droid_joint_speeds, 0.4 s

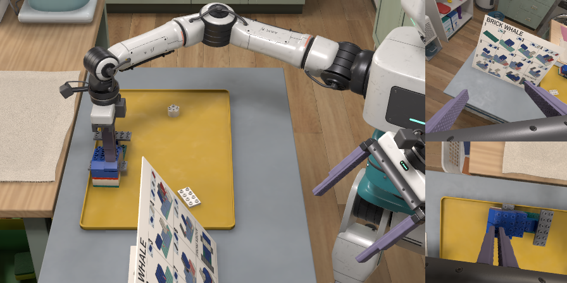R joints -35 102 28 60 -78 88 38, 372 -683 91, 0 0 -100, -88 -47 0, 8. L joints 108 21 -75 86 96 -73 43, 541 -53 323, 38 -53 -76, -51 -81 30, 128. Torso joints 342. Base. Camera 1401 172 1185, -68 -38 -62, -49 87 1

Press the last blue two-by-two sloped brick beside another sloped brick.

[0.00, 0.00, 0.00, 0.00, 0.00, 0.00, 0.00, 0.82, 0.00, 0.00, 0.00, 0.00, 0.00, 0.00, 0.00, 0.00, 0.000, 0.000, 0.000, 0.000]
